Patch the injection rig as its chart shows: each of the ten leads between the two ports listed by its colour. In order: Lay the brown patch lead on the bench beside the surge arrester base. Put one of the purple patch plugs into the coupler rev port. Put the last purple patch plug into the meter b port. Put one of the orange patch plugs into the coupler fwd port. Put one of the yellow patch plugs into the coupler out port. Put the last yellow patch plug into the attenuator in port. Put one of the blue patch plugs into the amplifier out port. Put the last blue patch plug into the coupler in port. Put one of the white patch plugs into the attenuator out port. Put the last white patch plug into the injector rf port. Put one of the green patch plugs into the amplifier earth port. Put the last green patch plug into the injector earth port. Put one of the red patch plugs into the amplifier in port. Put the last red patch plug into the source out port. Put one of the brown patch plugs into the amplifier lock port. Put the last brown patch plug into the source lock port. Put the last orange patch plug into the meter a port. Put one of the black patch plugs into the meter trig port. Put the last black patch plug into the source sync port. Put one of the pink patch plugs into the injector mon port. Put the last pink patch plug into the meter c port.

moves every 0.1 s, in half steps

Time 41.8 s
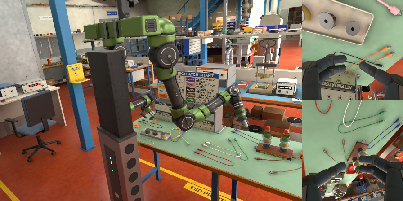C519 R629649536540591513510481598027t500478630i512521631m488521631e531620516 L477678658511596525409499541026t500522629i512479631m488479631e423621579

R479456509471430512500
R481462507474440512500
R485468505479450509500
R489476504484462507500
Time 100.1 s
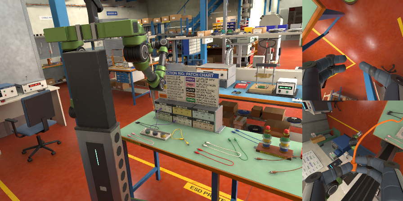C519 R468553679425566495565571473004t500492626i512513630m488513631e500596627 L368678679496596527401499489026t500522629i512479631m488479631e362621583

hold
hold
hold
hold
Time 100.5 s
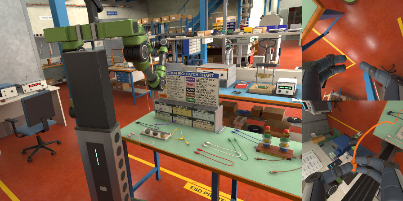C519 R468553679425566495565571473004t500492626i512513630m488513631e500596627 L368678679496596527401499489026t500522629i512479631m488479631e362621583

hold
hold
hold
hold
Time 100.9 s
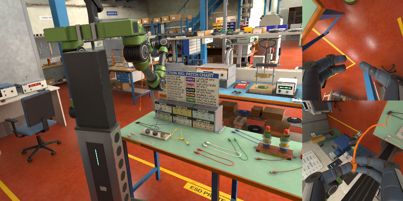C519 R468553679425566495565571473004t500492626i512513630m488513631e500596627 L368678679496596527401499489026t500522629i512479631m488479631e362621583

hold
hold
hold
hold
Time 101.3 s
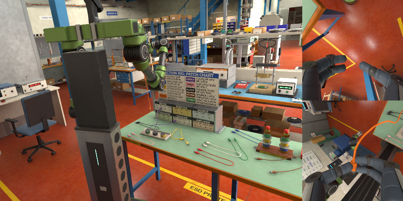C519 R468553679425566495565571473004t500492626i512513630m488513631e500596627 L368678679496596527401499489026t500522629i512479631m488479631e362621583

hold
hold
hold
hold
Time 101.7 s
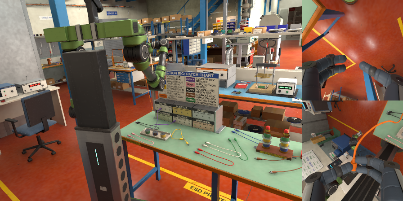C519 R468553679425566495565571473004t500492626i512513630m488513631e500596627 L368678679496596527401499489026t500522629i512479631m488479631e362621583

hold
hold
hold
hold
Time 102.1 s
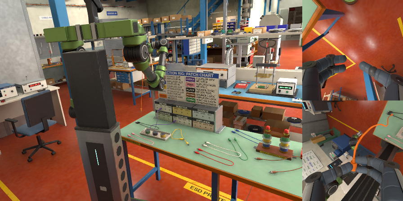C519 R468553679425566495565571473004t500492626i512513630m488513631e500596627 L368678679496596527401499489026t500522629i512479631m488479631e362621583

hold
hold
hold
hold
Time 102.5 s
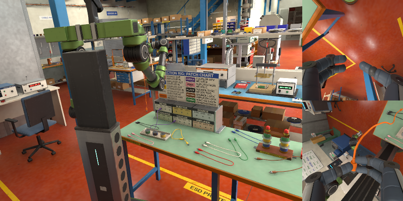C519 R468553679425566495565571473004t500492626i512513630m488513631e500596627 L368678679496596527401499489026t500522629i512479631m488479631e362621583

hold
hold
hold
hold
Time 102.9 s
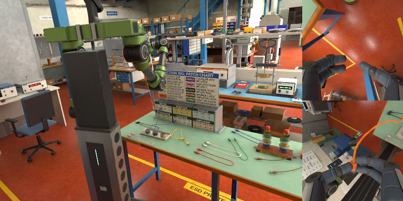C519 R468553679425566495565571473004t500492626i512513630m488513631e500596627 L368678679496596527401499489026t500522629i512479631m488479631e362621583

hold
hold
hold
hold
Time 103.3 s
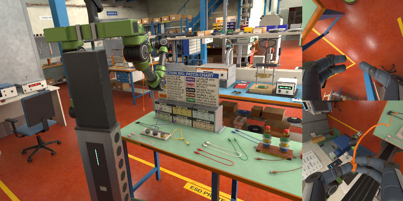C519 R468553679425566495565571473004t500492626i512513630m488513631e500596627 L368678679496596527401499489026t500522629i512479631m488479631e362621583

hold
hold
hold
hold
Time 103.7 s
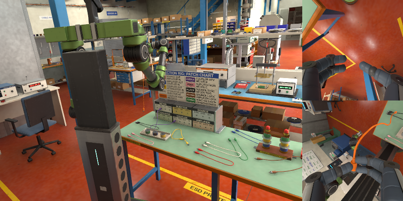C519 R468553679425566495565571473004t500492626i512513630m488513631e500596627 L368678679496596527401499489026t500522629i512479631m488479631e362621583

hold
hold
hold
hold
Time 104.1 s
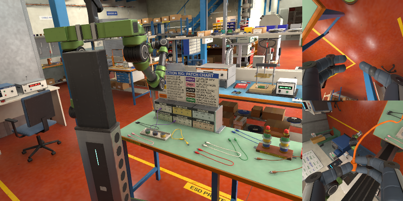C519 R468553679425566495565571473004t500492626i512513630m488513631e500596627 L368678679496596527401499489026t500522629i512479631m488479631e362621583

hold
hold
hold
hold
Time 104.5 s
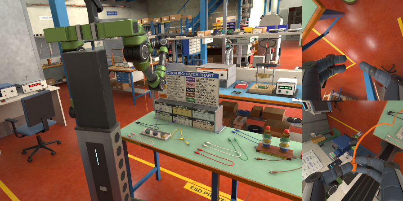C519 R468553679425566495565571473004t500492626i512513630m488513631e500596627 L368678679496596527401499489026t500522629i512479631m488479631e362621583

hold
hold
hold
hold
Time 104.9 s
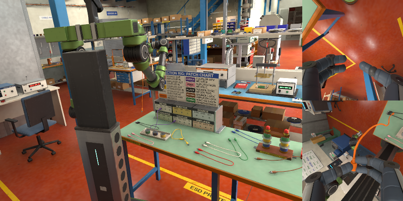C519 R468553679425566495565571473004t500492626i512513630m488513631e500596627 L368678679496596527401499489026t500522629i512479631m488479631e362621583

hold
hold
hold
hold
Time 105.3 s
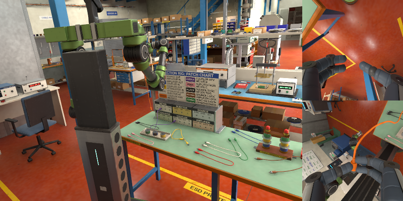C519 R468553679425566495565571473004t500492626i512513630m488513631e500596627 L368678679496596527401499489026t500522629i512479631m488479631e362621583

hold
hold
hold
hold
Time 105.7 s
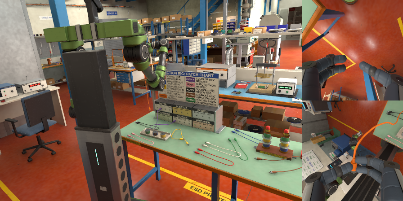C519 R468553679425566495565571473004t500492626i512513630m488513631e500596627 L368678679496596527401499489026t500522629i512479631m488479631e362621583

hold
hold
hold
hold
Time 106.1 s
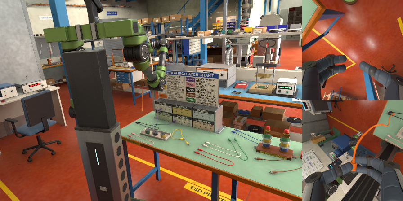C519 R468553679425566495565571473004t500492626i512513630m488513631e500596627 L368678679496596527401499489026t500522629i512479631m488479631e362621583

hold
hold
hold
hold
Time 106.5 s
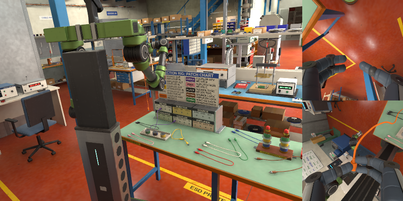C519 R468553679425566495565571473004t500492626i512513630m488513631e500596627 L368678679496596527401499489026t500522629i512479631m488479631e362621583

hold
hold
hold
hold
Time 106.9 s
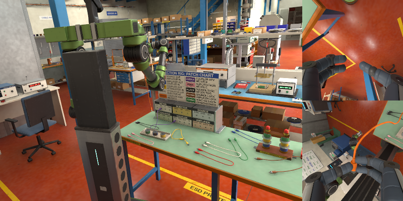C519 R468553679425566495565571473004t500492626i512513630m488513631e500596627 L368678679496596527401499489026t500522629i512479631m488479631e362621583

hold
hold
hold
hold
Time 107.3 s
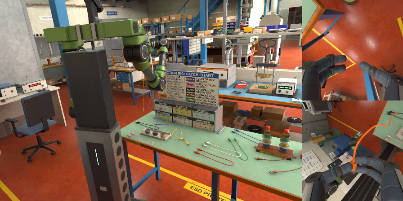C519 R468553679425566495565571473004t500492626i512513630m488513631e500596627 L368678679496596527401499489026t500522629i512479631m488479631e362621583

hold
hold
hold
hold
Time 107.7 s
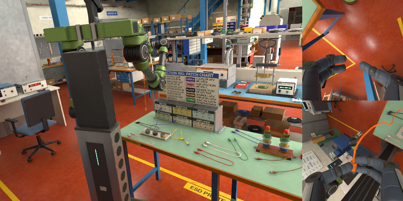C519 R468553679425566495565571473004t500492626i512513630m488513631e500596627 L368678679496596527401499489026t500522629i512479631m488479631e362621583

hold
R496500495
R493502492501500497500
R485504486502500495500
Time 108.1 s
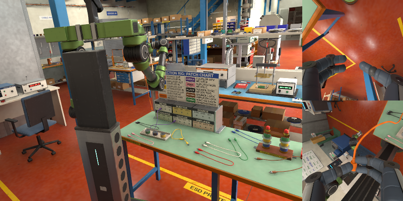C519 R468553679426567495565571473004t500492626i512513630m488513631e499596627 L368678679496596527401499489026t500522629i512479631m488479631e362621583

R479508482506500494500
R471512476509500490500
R464518470511498488500
R459522466512498485500
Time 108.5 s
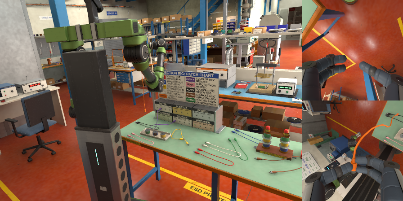C519 R464555676429570498568569476004t500492626i512513630m488513631e497598626 L368678679496596527401499489026t500522629i512479631m488479631e362621583

R456524464512498485500t500515489i500486491m500482489
R456526464512498485500t500512492i500488493m500485491
R456528464512498485500
R456528464512500485500
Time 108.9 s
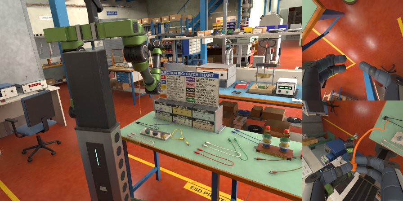C519 R457560670435576502574564481004t500492626i512513630m488513631e492602623 L368678679496596527401499489026t500522629i512479631m488479631e362621583

R458528464512500485500
R459526466512500485500
R461524467512498485500
R467522471511498488500
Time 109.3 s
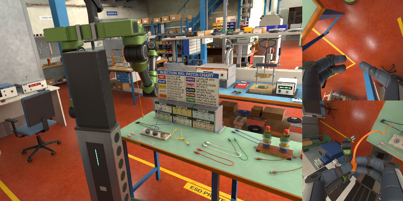C519 R451564665442581507580559485004t500492626i512513630m488513631e487606619 L368678679496596527401499489026t500522629i512479631m488479631e362621583

R473520476509498489500
R482516483506500492500
R487512487504500494500
R493506492
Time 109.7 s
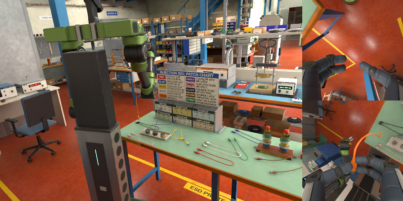C519 R447568662446584510583555488004t500492626i512513630m488513631e484608617 L368678679496596527401499489026t500522629i512479631m488479631e362621584

hold
hold
hold
hold
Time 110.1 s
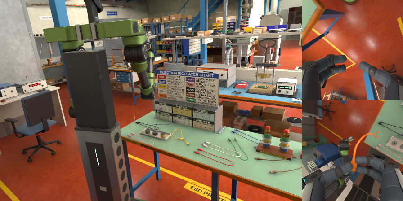C519 R447568662446584511583555488004t500492626i512513630m488513631e483608616 L368678679496596527401499489026t500522629i512479631m488479631e362621584

hold
hold
R496508495503500497500
R491518492504500494500
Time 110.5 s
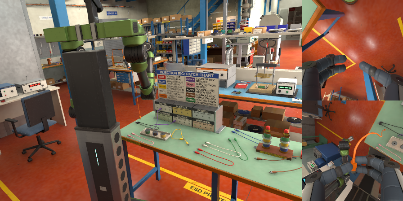C519 R447568662447584511583554488004t500492626i512513630m488513631e483608616 L368678679496596527401499489026t500522629i512479631m488479631e362621584

R483538489509500489500
R481558487511498483500
R479586488515498476500
R480610490517496471500
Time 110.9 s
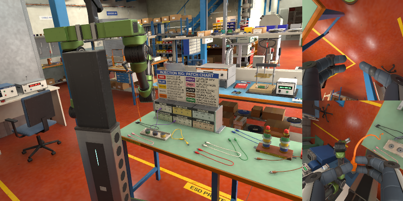C519 R444577661453587515587548492004t500492626i512513630m488513631e479612610 L368678679496596527401499489026t500522629i512479631m488479631e362621583

R483632493517496464500
R490648495518492460500t500513491i500487492m500484491
R499656496519488456500t500515489i500486491m500483489
R507660496517484452500t500517487i500484490m500481488
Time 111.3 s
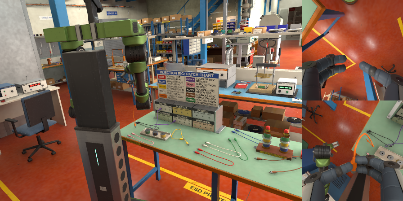C519 R442600661472593523596529499004t500492626i512513630m488513631e473619593 L368678679496596527401499489026t500522629i512479631m488479631e362621584

R518660492517478450500t500518486i500483489m500480487
R528658488516472448500
R541654484515464446500
R551650483515456444500
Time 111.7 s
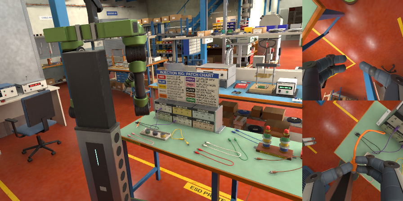C519 R446626660495596529599501514004t500492626i512513630m488513631e472622576 L368678679496596527401499489026t500522629i512479631m488479631e362621584

R562642479515448444500
R571632478515440446500
R581616477514434449500
R586604479514430453500
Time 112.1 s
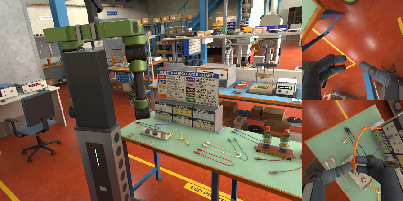C519 R458649657513591539585469542004t500492626i512513630m488513631e473623563 L368678679496596527401499489026t500522629i512479631m488479631e362621584

R592588479510428456500
R594578478509424459500
R597568480504422461500
R599560481500422462500
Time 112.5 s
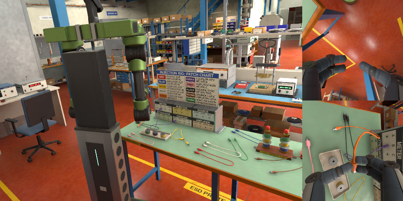C519 R474662654516585550552450569004t500492626i512513630m488513631e472622554 L368678679496596527401499489026t500522629i512479631m488479631e362621584

R600550485494422464500
R602544484488422466500
R604538488485422467500
R604534490481422469500
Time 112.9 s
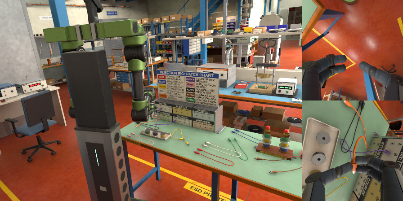C519 R490671652509585552507448585004t500492626i512513630m488513631e470622554 L368678679496596527401499489026t500522629i512479631m488479631e362621584

R605532492479422469500
R606530495478424467500
R608532499476424468500
R609536505476424468500
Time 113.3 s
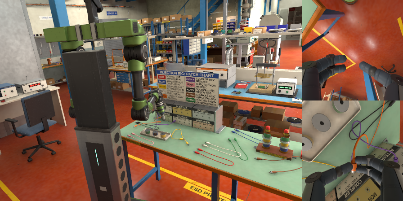C519 R507676651503590544462461584004t500492626i512513630m488513631e470623560 L368678679496596527401499489026t500522629i512479631m488479631e362621584

R614542512474424469500
R615550520474426469500
R611560534476434472500
R602570545481446477500
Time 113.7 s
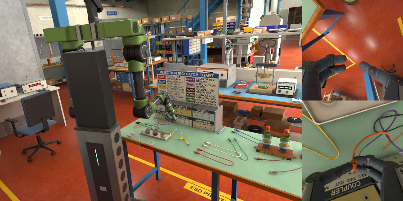C519 R525685653502595531425481564004t500492626i512513630m488513631e474623569 L368678679496596527401499489026t500522629i512479631m488479631e362621584

R583570552489466485500
R562564553495482491500
R540548543
R526534531
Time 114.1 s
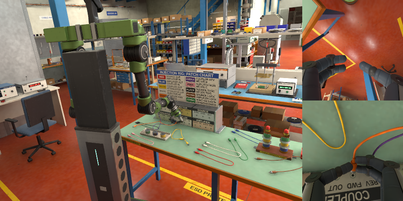C519 R537696661504597526415489552004t500492626i512513630m488513631e480621581 L368678679496596527401499489026t500522629i512479631m488479631e362621584

R513518519
Rt500515489i500486491m500482489
Rt500512492i500488493m500485491
R500498500
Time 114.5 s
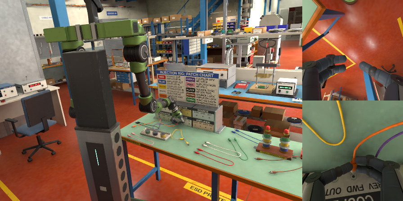C519 R539699663504597526415489552004t500492626i512513630m488513631e482621584 L368678679496596527401499489026t500522629i512479631m488479631e362621584

hold
hold
R503498501
R504496505498498501500
R507496508496498501500
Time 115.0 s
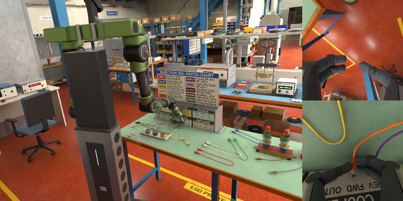C519 R539699664504597526415490552004t500492626i512513630m488513631e482621585 L368678679496596527401499489026t500522629i512479631m488479631e362621584

R508496510494498502500
R508496510
R510496511
R510496511
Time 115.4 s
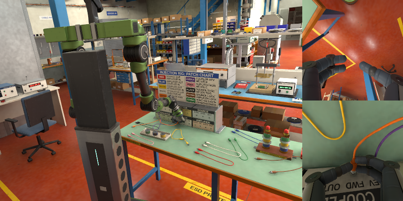C519 R541698666503597523415490552004t500492626i512513630m488513631e484620588 L368678679496596527401499489026t500522629i512479631m488479631e362621584

R510498509
R508498510
R508498512t500514490i500487491m500483490
R508496512t500516488i500485490m500482488
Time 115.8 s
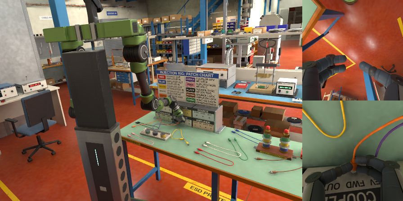C519 R541698666503597523415490552004t500492626i512513630m488513631e485619590 L368678679496596527401500489026t500522629i512479631m488479631e362621584

Rt500518486i500483489m500480487
hold
hold
hold
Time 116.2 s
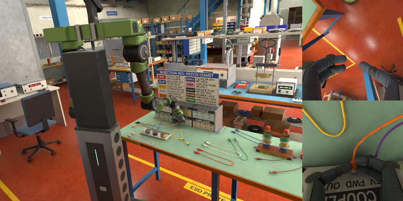C519 R542698667503597523415490552004t500492626i512513630m488513631e485619590 L368678679496596527401499489026t500522629i512479631m488479631e362621584

hold
hold
R510494511
R515494518
R519494523
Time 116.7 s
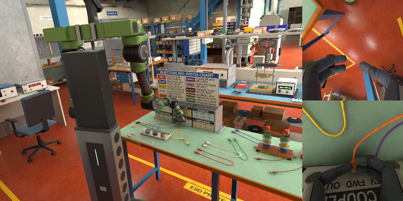C519 R542699667502597523415490552004t500492626i512513630m488513631e486619591 L368678679496596527401500489026t500522629i512479631m488479631e362621584

R520492527502500499500
R520492527
hold
R511492513
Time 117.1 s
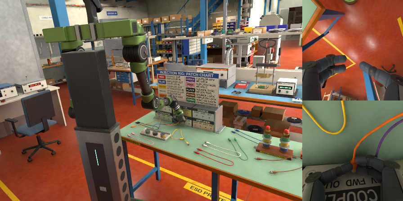C519 R542699668502597522415490552004t500492626i512513630m488513631e487618592 L368678679497596527401500489026t500522629i512479631m488479631e362621584

R504494507
R500496500
R496496495
R496496495
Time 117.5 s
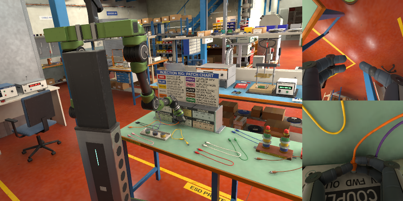C519 R542698668503597523415490552004t500492626i512513630m488513631e486619591 L368678679496596527401499489026t500522629i512479631m488479631e362621584

R496496495
hold
Rt500516488i500485490m500482488
Rt500518486i500483489m500480487
hold
Rt500515489i500485491m500482489
R497498497t500505496i500494495m500492494
